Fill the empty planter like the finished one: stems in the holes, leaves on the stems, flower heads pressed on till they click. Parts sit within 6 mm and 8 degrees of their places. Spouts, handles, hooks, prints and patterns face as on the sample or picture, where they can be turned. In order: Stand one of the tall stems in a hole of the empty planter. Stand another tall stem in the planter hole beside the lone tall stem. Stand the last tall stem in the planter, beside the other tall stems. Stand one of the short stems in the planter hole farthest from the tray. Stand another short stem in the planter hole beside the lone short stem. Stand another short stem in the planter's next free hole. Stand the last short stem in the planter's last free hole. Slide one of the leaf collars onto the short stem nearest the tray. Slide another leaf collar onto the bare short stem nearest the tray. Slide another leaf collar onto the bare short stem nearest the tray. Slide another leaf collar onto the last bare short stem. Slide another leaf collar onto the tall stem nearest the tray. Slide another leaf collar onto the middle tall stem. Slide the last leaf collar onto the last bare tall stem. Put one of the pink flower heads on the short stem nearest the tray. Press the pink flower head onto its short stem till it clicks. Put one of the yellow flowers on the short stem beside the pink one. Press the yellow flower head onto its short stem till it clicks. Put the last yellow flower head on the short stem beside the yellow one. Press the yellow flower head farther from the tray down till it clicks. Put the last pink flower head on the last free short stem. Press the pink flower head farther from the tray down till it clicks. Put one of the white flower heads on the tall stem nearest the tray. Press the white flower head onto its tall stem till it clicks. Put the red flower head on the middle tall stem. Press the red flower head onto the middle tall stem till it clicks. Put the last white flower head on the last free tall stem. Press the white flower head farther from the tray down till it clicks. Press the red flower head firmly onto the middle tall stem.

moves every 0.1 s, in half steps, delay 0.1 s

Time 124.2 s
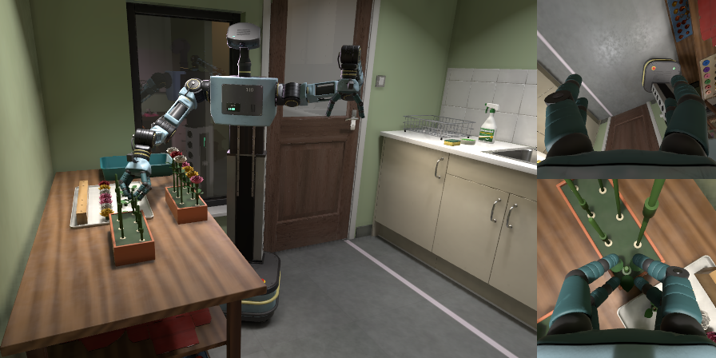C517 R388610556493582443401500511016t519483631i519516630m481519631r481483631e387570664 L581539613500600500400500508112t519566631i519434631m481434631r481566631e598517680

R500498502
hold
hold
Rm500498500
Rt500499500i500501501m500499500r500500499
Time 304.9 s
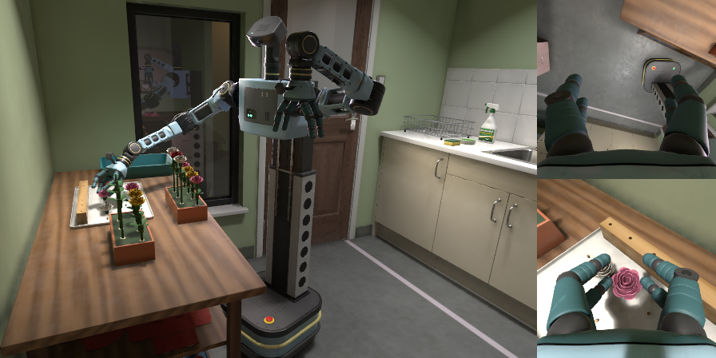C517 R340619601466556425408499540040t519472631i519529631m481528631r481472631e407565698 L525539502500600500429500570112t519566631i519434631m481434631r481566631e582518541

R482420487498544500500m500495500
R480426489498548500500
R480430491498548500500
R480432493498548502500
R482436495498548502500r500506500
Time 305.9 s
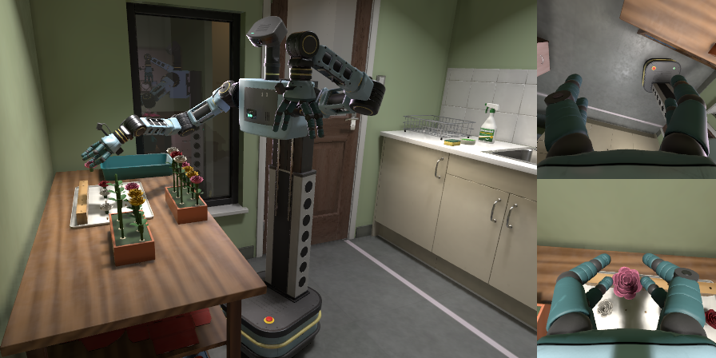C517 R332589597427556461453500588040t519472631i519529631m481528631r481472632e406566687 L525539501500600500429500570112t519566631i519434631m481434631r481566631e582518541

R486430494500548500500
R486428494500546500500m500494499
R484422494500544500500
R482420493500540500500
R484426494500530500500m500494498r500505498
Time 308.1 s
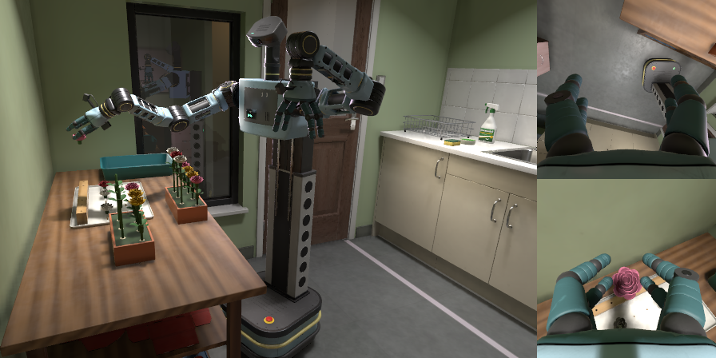C517 R325562595417556500500500600040t519472631i519529631m481528631r481472631e404556660 L525539501500600500429500570112t519566631i519434631m481434631r481566631e582518541

B502524522
Rr500505499 B503536532
R512492490502502502500 B504546541
B504553548
B503557553
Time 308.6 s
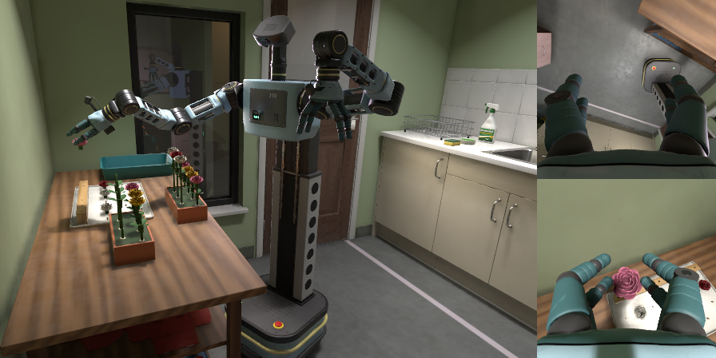C517 R339562569417556493492500600040t519472631i519529631m481528631r481472631e413556639 L547538493501600500423500564112t519566631i519434631m481434631r481566631e601518536

B503559555
R502498508m500495499 B503558554
B503555550
B503548544
B503540536
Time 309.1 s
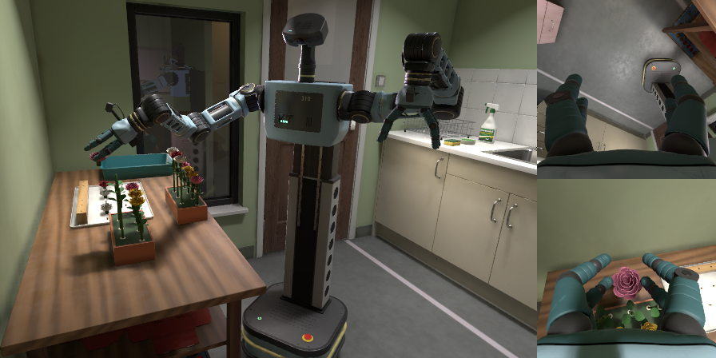C517 R381562514420556478473500596040t519472631i519529631m481528631r481472631e439556598 L599539479500600500412500548112t519566631i519434631m481434631r481566631e643518533

B503529527
Rr500504498 B502517516
hold
hold
hold
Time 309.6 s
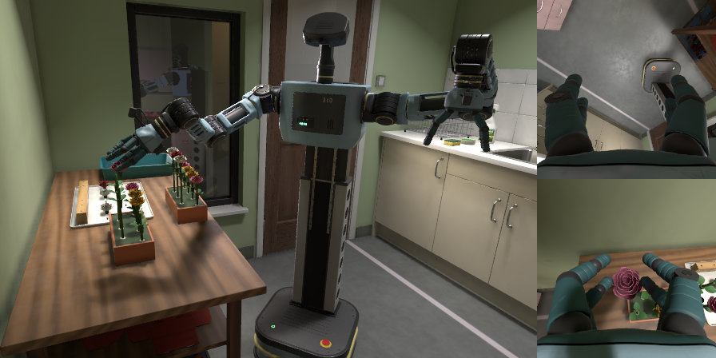C517 R402562493422555471465500594040t519472631i519529631m481528631r481472631e452556582 L623539477500600500409500540112t519566631i519434631m481434631r481566631e661518534

hold
hold
Rr500505500
hold
hold
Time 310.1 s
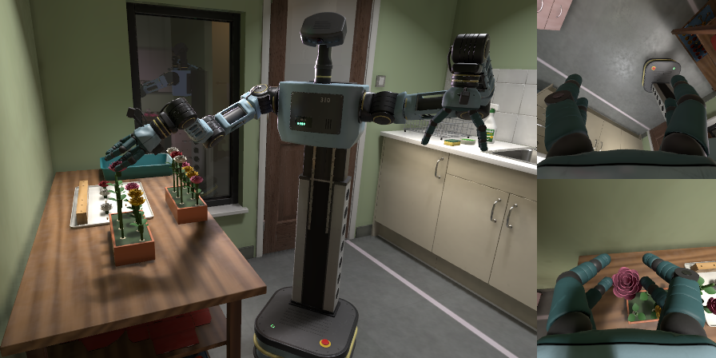C517 R401562493422556471465500594040t519472631i519529631m481528631r481472630e452556582 L622539477500600500409500541112t519566631i519434631m481434631r481566631e661518534

hold
hold
hold
hold
R524520505500502500500
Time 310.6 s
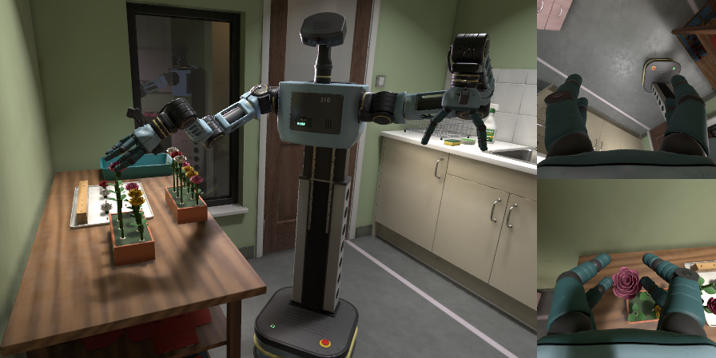C517 R401562493422556471465500594040t519472631i519529631m481528631r481472631e452556582 L622539477500600500409500541112t519566631i519434631m481434631r481566631e661518534

R548546507500506500500
R568574504500510500500
R574588502500514500500
R565590522500516500500
R552584552500518500500e537568525
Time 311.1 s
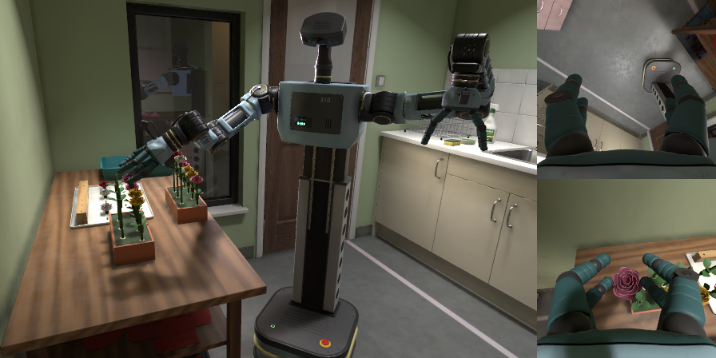C517 R411572494421556475470500595040t519472631i519529631m481528631r481472631e456562582 L622539477500600500409500541112t519566631i519434631m481434631r481566631e661518534

R533570583500516500500e539582547
R521556599500514498500e544586559
R509542590500512500500m500496500e538570557
R504530570e533552543
R499518542e521530525
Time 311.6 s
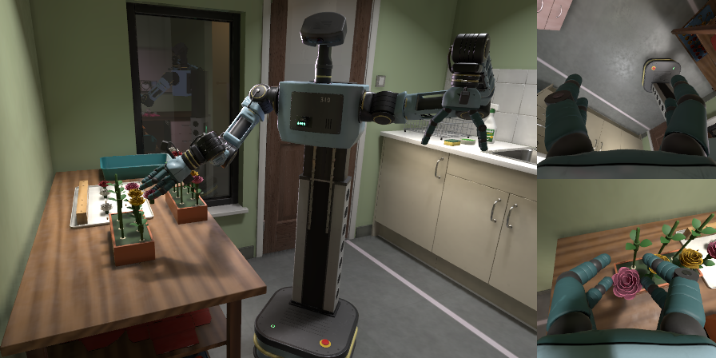C517 R419587509419556483480501598040t519472631i519529631m481528631r481472631e464578592 L622539477500600500409500541112t519566631i519434631m481434631r481566631e661518534

hold
R498502506502502500500m500495499
hold
hold
hold
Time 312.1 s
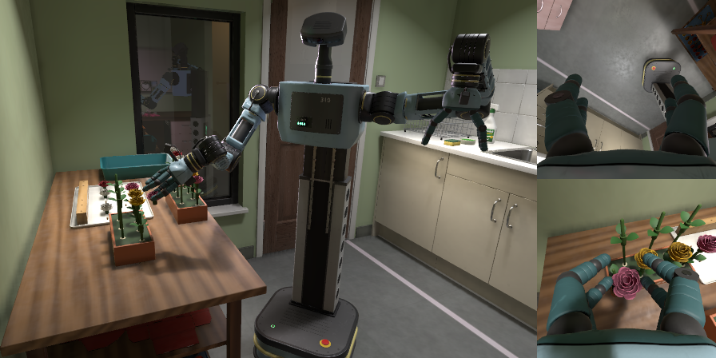C517 R419590514418556485482500598040t519472631i519529631m481529631r481472631e467582595 L622539477500600500409500541112t519566631i519434631m481434631r481566631e661518534

hold
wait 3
R482500487
R467502471
R457504459m500495498
R457506461
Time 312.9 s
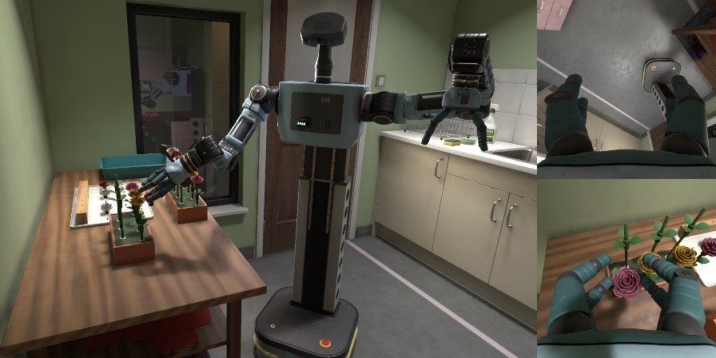C517 R416590511418556486483499598040t519472631i519529631m481528631r481472631e467580593 L622539477500600500409500541112t519566631i519434631m481434631r481566631e661518534

R469506471
R480506483
R490506494
R496508500m500494499
R498508502
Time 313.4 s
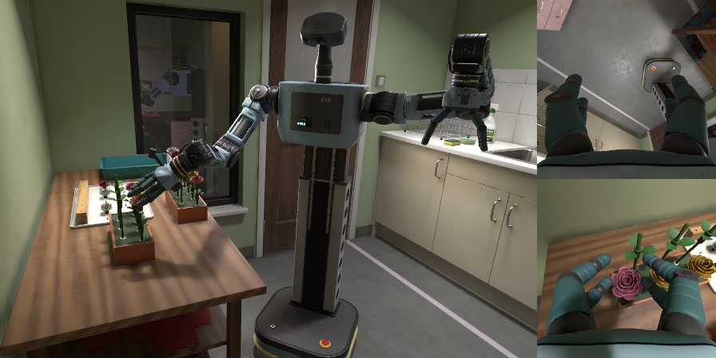C517 R410592505418556486483499598040t519472631i519529631m481529631r481471631e466577587 L622539477500600500409500541112t519566631i519434631m481434631r481566631e661518534

R498510502
R498510502
R500510504m500493500r500507499
R500506504m500492500
Rr500508499
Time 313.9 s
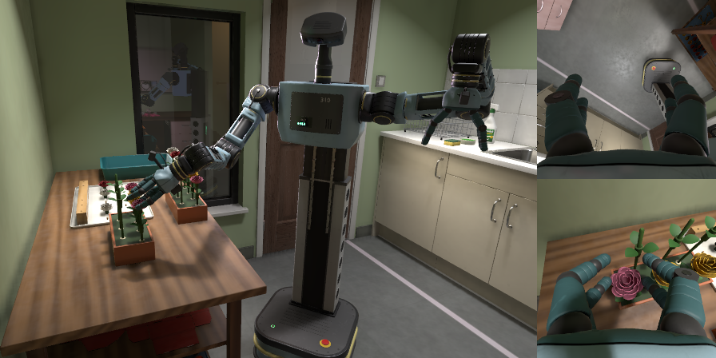C517 R410594505418556486482499598040t519472631i519529631m481530631r481470631e467577588 L622539477500600500409500541112t519566631i519434631m481434631r481566631e661518534

hold
Rr500509499
Rm500491498
R500500502r500510498
R500504502m500490498
R500510502t500494500i500506500m500496499r500504499
R500510504t500493500m500498499r500502499
R498508504m500499499
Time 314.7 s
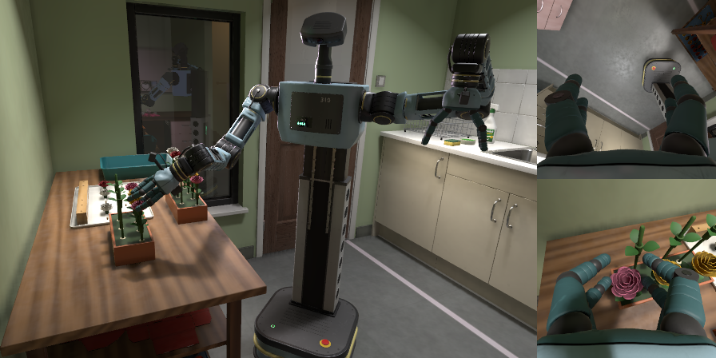C517 R410595505418556486482499598042t519471631i519529631m481530632r481470632e467577588 L622539477500600500409500541112t519566631i519434631m481434631r481566631e661518534

Rm500499499r500501499
Rm500500499r500501499
R500500502m500500499r500500499
Rm500501499r500500499
Rm500502499r500499499
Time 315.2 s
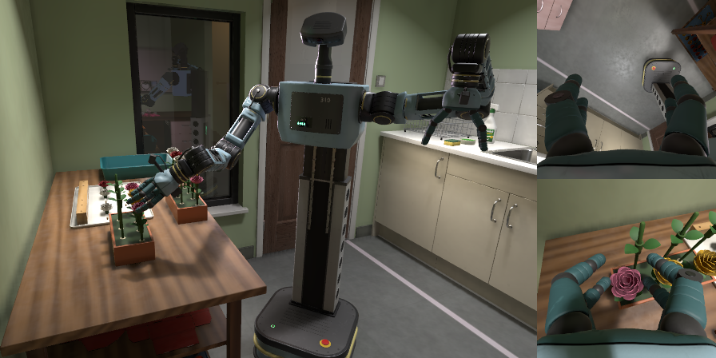C517 R410596505418556486482499598053t519465631i519534631m481531631r481469631e467578588 L622539477500600500409500541112t519566631i519434631m481434631r481566631e661518534

Rm500502500r500499500
Rm500502501r500497501
Rm500502501
hold
R498490504
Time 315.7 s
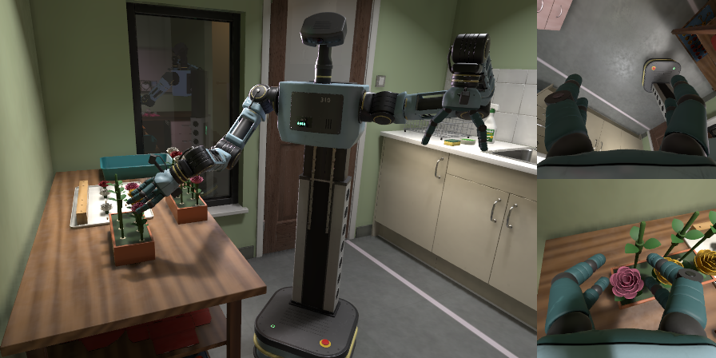C517 R410596505418556486482499598053t519465631i519534631m481534631r481466631e467578588 L622539477500600500409500541112t519566631i519434631m481434631r481566631e661518534

R498480504
R498470504
R498466504
R500476504
hold
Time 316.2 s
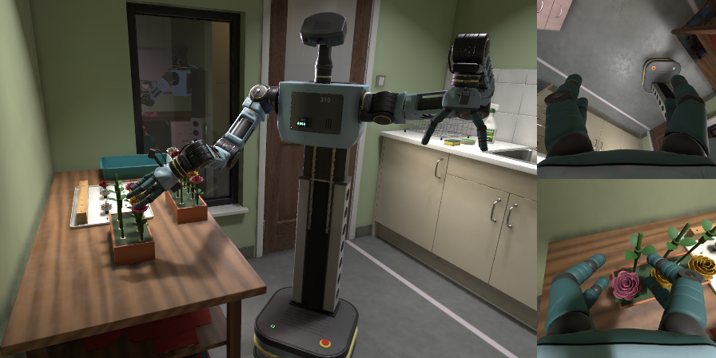C517 R410591505418556486482500598053t519465631i519534631m481535631r481465631e467577587 L622539477500600500409500541112t519566631i519434631m481434631r481566631e661518534

R500496502
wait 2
Rt500512500i500488500m500488500r500512500
hold
Rt500512500i500488500m500488500r500512500
Rt500505500i500495500m500495500r500505500
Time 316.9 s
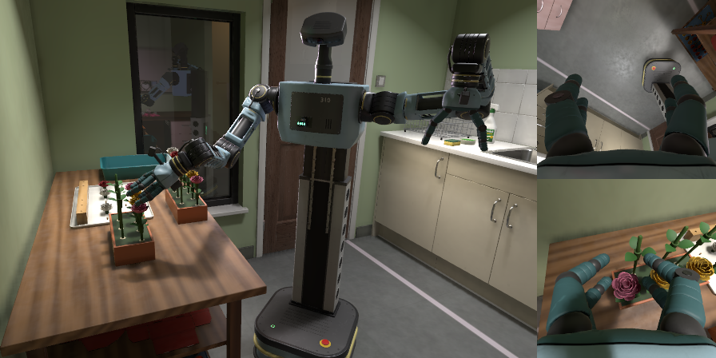C517 R410590505418556486482499598038t519473631i519527632m481528631r481472631e467577587 L622539477500600500409500541112t519566631i519434631m481434631r481566631e661518534

Rt500510497i500485495m500486496r500514496
Rt500505500i500495500m500496500r500505500
Rt500502500i500498500m500497500r500503500
Rt500511497i500483494m500483494r500517494
Rt500500501i500500501m500500501r500500501
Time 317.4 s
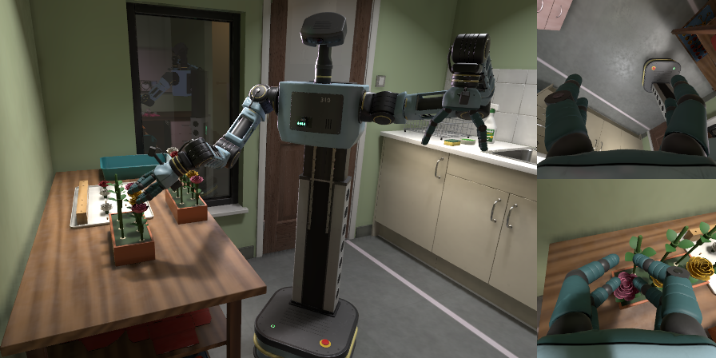C517 R410590505418556486482499598017t519483631i519516630m481517630r481483630e467577587 L622539477500600500409500541112t519566631i519434631m481434631r481566631e661518534

Rt500509497i500487495m500488495r500513495
Rt500494502i500509503m500508503r500492503
Ri500507502
hold
hold
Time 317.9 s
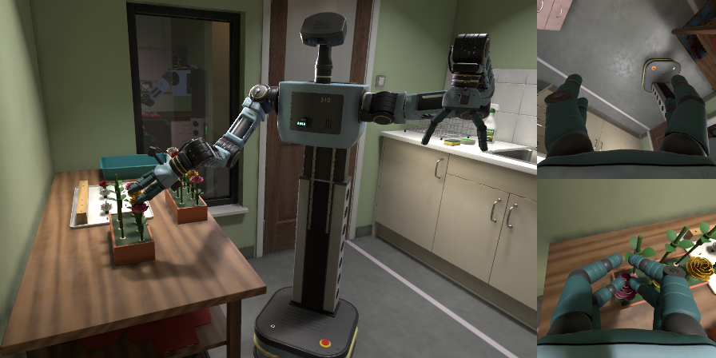C517 R410590505418556486482499598011t519485630i519512630m481513630r481488630e467577587 L622539477500600500409500541112t519566631i519434631m481434631r481566631e661518534

hold
R498508504
R498518504e496500504
R498522504
R498520502
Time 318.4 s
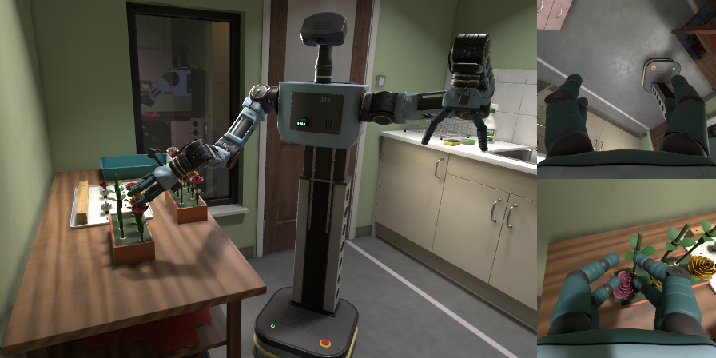C517 R410592505418556486482500598017t519483631i519516631m481517631r481483631e467577587 L622539477500600500409500541112t519566631i519434631m481434631r481566631e661518534

R498518504
R498518504
hold
hold
R498508502
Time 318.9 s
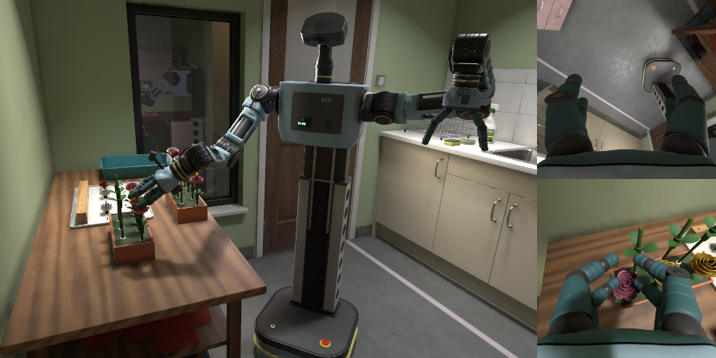C517 R410594505418555485482500598017t519483631i519516631m481517631r481483631e466577588 L622539477500600500409500541112t519566631i519434631m481434631r481566631e660518534

R498502502
R498496504
R498492504
R498488504
R500484504
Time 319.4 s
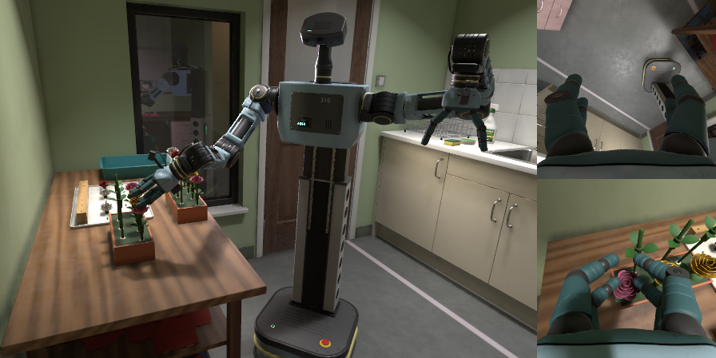C517 R410593505418556486482500598017t519483631i519516631m481517631r481483631e466577588 L622539477500600500409500541112t519566631i519434631m481434631r481566631e660518534

hold
R500492504
hold
hold
hold
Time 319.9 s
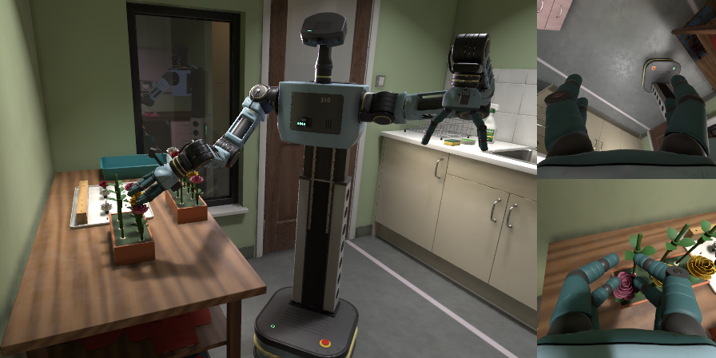C517 R410591505418556486482499598017t519483631i519516631m481517631r481483631e466577588 L622539477500600500409500541112t519566631i519434631m481434631r481566631e661518534

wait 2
Re490492502
Re474484505
Re460474507
Re456468507
hold
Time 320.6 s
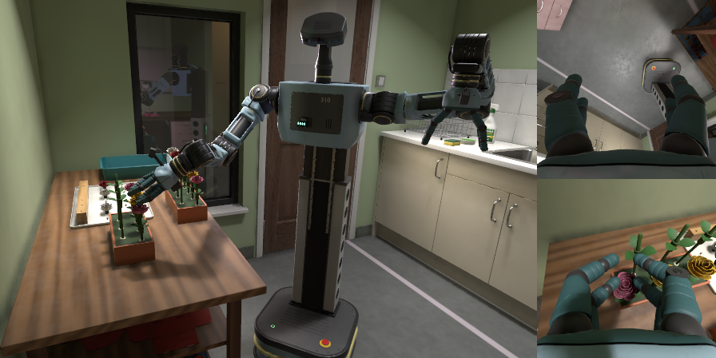C517 R410591505418555486482499598017t519483631i519516631m481517631r481483631e463575588 L622539477500600500409500541112t519566631i519434631m481434631r481566631e661518534

hold
hold
hold
R500488502
R504476504
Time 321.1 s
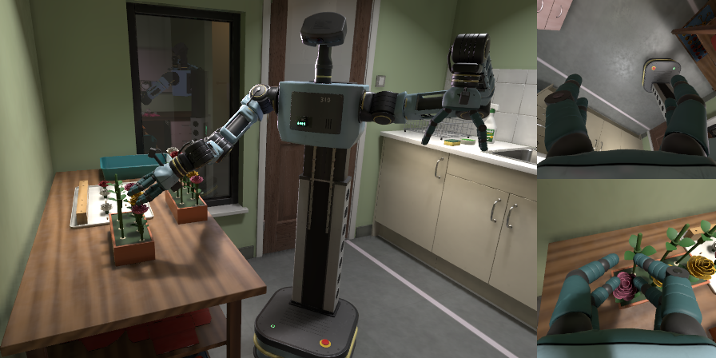C517 R410591505418556486482499598017t519483631i519516631m481517631r481483631e459572589 L622539477500600500409500541112t519566631i519434631m481434631r481566631e661518534

R522468509500498500500e512512498
R543468519500496500500t500494500i500507500m500506500r500494500e530532507
R563480542500492500500t500482500i500519500m500518500r500482500e545558529
R568492568500488500500t500482500i500519500m500518500r500482500e550570558
R539504597500484500500i500514500e527566593
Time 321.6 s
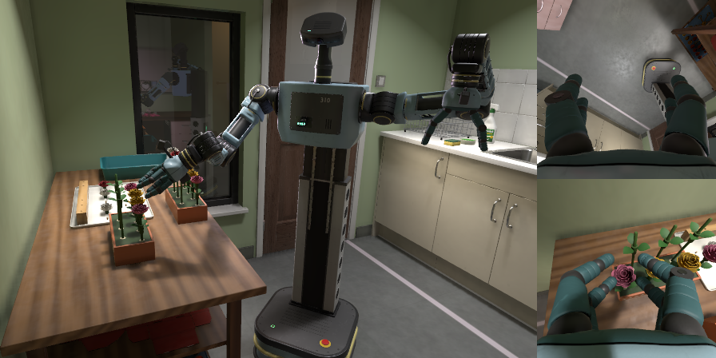C517 R418586509419556482479500598038t519472631i519526631m481526631r481474631e462576591 L622539477500600500409500541112t519566631i519434631m481434631r481566631e661518534

R500506616500482500500e498548620
R460504621500480500500e472524633
R434498616500480500500e462502635
R417490605500478500500e460486629
R411484597500480500500e462474621
